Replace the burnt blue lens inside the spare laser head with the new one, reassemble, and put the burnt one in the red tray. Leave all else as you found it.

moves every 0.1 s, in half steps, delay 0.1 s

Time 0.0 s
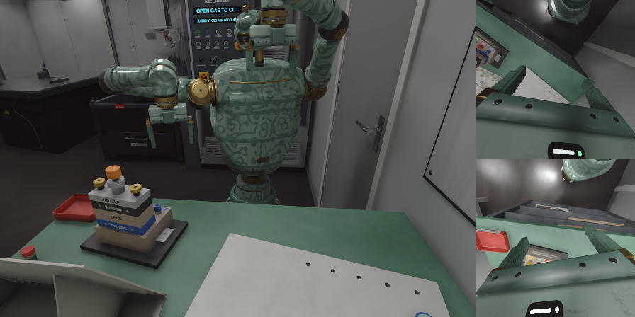C527 R445581439500600499597500523110e388536482 L522529429500600500598500522110e576495473

hold
L509500495500496500500
L539506474498482502500
L591516441496462502500
L646532414496440502500e584516488
L686552411498426504500e604522491
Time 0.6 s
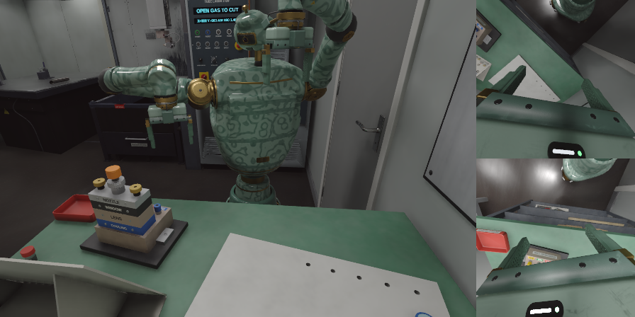C527 R445581439500600499597500523110e388536482 L536531420500600498591501542110e582497472

R502498502 L701572424502422502500e611534497
L692580447504428498500e600538502
L656572472504442498500e580532506
L596548490502464498500
L538518498500486498500
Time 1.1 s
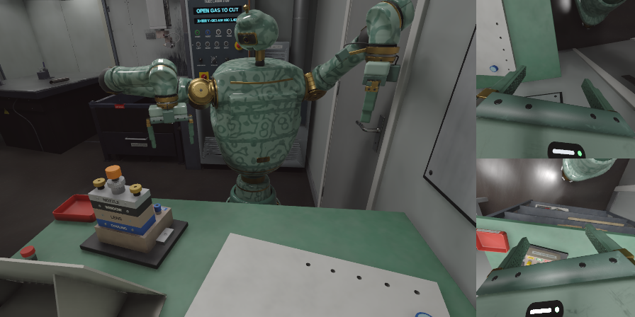C527 R446581439500600499597500523110e388536482 L584550405499600500548501588110e609505472

hold
L498498502500500498500
hold
hold
B501500496
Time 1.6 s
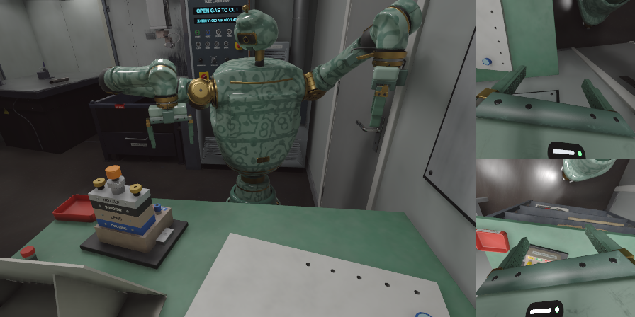C527 R446581439500600499597500523110e388536482 L586551405500600500545500589110e612506472

B502500489
B503501480
B505501472
B507501464
L500500500 B509501456
